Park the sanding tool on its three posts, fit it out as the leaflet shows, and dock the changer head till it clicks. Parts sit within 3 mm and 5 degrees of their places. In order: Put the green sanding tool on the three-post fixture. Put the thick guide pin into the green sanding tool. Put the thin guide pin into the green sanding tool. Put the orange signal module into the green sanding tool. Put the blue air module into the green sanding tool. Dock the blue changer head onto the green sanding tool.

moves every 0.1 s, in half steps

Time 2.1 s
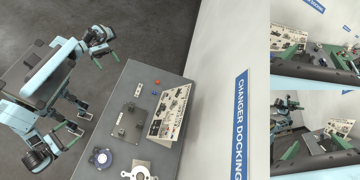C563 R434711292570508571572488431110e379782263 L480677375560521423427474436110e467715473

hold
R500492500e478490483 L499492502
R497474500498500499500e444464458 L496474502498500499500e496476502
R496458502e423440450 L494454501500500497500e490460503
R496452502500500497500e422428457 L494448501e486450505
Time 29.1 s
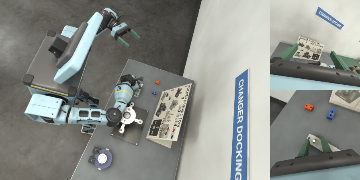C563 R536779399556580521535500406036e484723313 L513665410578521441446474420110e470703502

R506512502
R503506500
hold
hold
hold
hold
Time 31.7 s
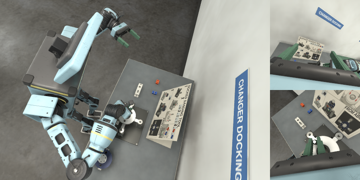C563 R513738335546580539565500424015e453701244 L513665410578520441446474420110e470703502

hold
hold
hold
R500502500
R500508503
R499510504
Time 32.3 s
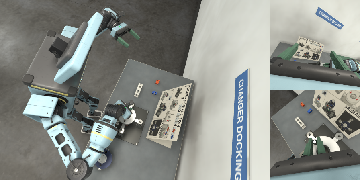C563 R513739335546580539565500424015e453702245 L513665410578520441446474420110e470703502

R499510502
R499510502
R500512500
R500512500
R500498500
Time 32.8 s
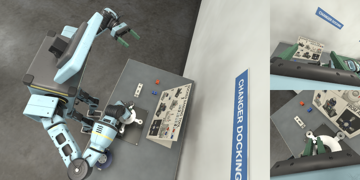C563 R513742335546580539565500424015e453703245 L513665410578521441446474420110e470703502

hold
R500494500
hold
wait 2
R500496500
R500492500
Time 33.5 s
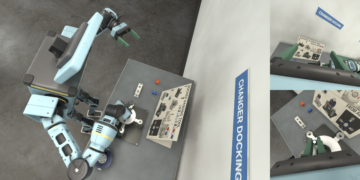C563 R513741335546580539565500424015e453703245 L513665410578520441446474420110e470703502

hold
hold
hold
R500502500
R500506500
R498510499
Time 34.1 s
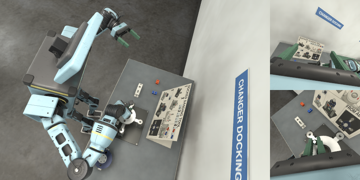C563 R513740335546580539565500424015e453703245 L513665410578520441446474420110e470703502

R498510499
R500508500
R500510500
R500510500
R500510500
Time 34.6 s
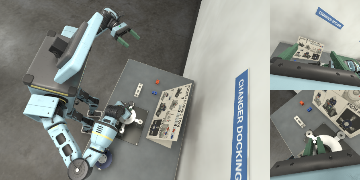C563 R513743335546580539565500424015e453704245 L513665410578520441446474420110e470703502

R500510500
R500510500
R500500500
hold
hold
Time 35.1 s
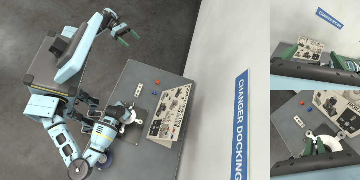C563 R513744335546580539565500424015e453705244 L513665410578521441446474420110e470703502

hold
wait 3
L501498498498500499500
L501494498496500499500
L504488498492500497500
L507480495488500496500e501500498
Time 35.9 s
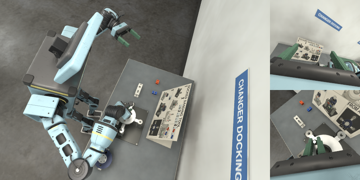C563 R513744335546580539565500424015e453705245 L513663409578517440445472421110e471703502

L508474493485500493500e501498498
L507468491482500491500e503502500
L507464491477500490500e502500497
L506456489474502487500e502500497
L504452488473504486500e505504497
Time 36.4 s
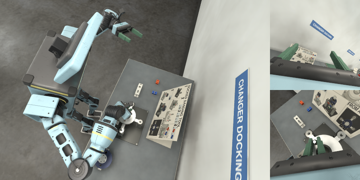C563 R513744335546580539565500424015e453705245 L515653407578497438442462428110e471703501

L501448488470506484500e504506498
L497444488469508481500e505504497
L490444487469512481500e505506497
L481442485470516479500e505506497
L475444483470518477500e504502495
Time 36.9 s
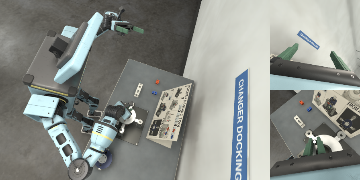C563 R513744335546580539565500424015e453705245 L513638403568466435428456447110e473704500

L469448481473522476500e507504495
L460454479476526476500e508506493
L453462476481530475500e508506493
L444470471487534475500e508506493
L441482469493536474500e507504491
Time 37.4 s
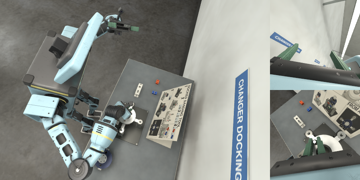C563 R513744335546580539565500424015e453705244 L500628396539441429408468477110e475705498

L439498465498536476500e507504491
L437514461506536477500e509508492
L436530458514538478500e509508492
L440544456523536480500e508506493
L447560454529532482500e507504491
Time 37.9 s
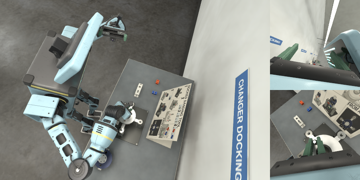C563 R513744335546580539565500424015e453705244 L484635385501448415401487507110e477706496

L455574454534528486500e507504491
L466588456541522489500e508504493
L481600460547516491500e509504492
L494606465551510494500e507504491
L505612471552504498500e506504492
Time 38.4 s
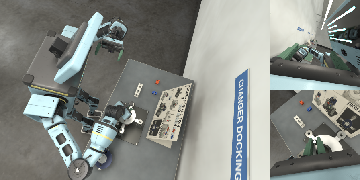C563 R513744335546580539565499424015e453705244 L478661374483487402402489518110e479708493

L517614478554498499500e507502495
L531616486553490501500e506500492
L542610495552484502500e506502492
L550606504550478504500e507502491
L557598512548472504500e506502492
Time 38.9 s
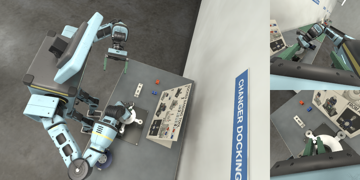C563 R513744335546580539565500424015e453705245 L487689372493529405402482501110e481709491

L562590518544468502500e506500492
L563578524540466501500e506500492
L563572529536464503500e506502492
L564560532532462502500e506502492
L561550535527462501500e506502492
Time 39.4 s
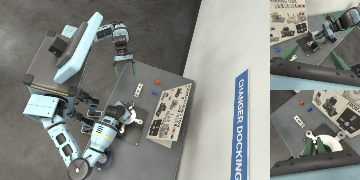C563 R513744335546580539565499424015e453705245 L505711380523562425409486460110e482710490

L556542536523464500500e505502494
L550536537520466498500e504502495
L546526536517468498500e504500495
L541520532514470498500e504500498
L533516529510472497500e504500495
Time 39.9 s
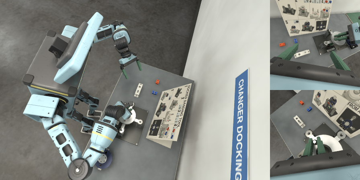C563 R513744335546580539565500424015e453705245 L518719390544572447426495433110e483711488

L527512524508478496500e502502497
L522508520507482498500e502502497
L516506515504486498500
L510506510504492498500
L503502505503496500500
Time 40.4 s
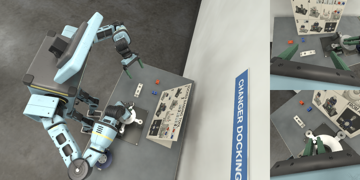C563 R513744335546580539565499424015e453705245 L523721394551574456435500424110e484711488

L502500501
L500500500
hold
hold
R500500500500500500518 L501520498500500500460
R498496499 L504544495500500500460
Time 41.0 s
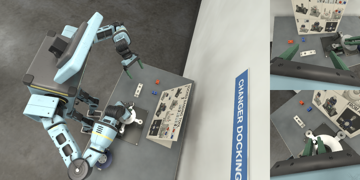C563 R513744335546580539565500424024e453705245 L523724394551574457436500424099e483712488

R492478491 L505568491500500500460
R486458479 L507580488498500499460
R490448451501504498500 L507588488498500499460
R497450426502508497518 L506590489500500500469
R507464407504512495500 L507588488
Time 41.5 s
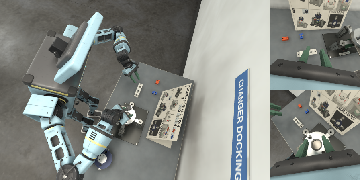C563 R510733325548579538562500422047e444701239 L525744391552574457436500424034e481724488

R517478397505512494500 L507588488e488538499
R523486393505512494500 L507582491
R524488394502514494500 L506572492
R524488394502514494500 L503556492
R524486392503514492500 L504540495
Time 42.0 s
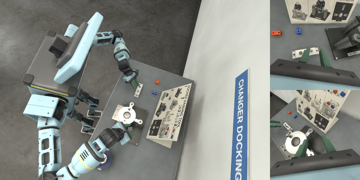C563 R516728294558574535552500414051e424702231 L526766389552574457435501424032e478733486

R524486392503514492500 L502520497
R521488395504514495500
R521488402504512495500
R519490414502510494500
R515492433501508496500
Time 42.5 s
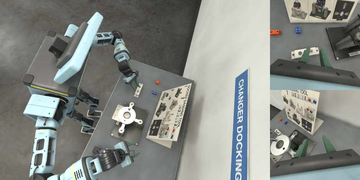C563 R521725268565569531542500409051e413702229 L527767388552574457435501424032e477735486

R510492452500506497500
R505496474501504498500
hold
hold
hold
L504512501
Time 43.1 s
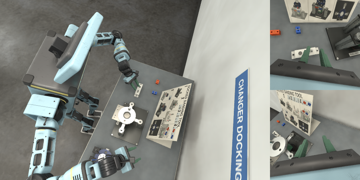C563 R522724263567568530540500408051e412702229 L527767388552574457435501424032e477735486

L506524502
L508536503499500502500
L510542503
L514544498
L513542493e499514492
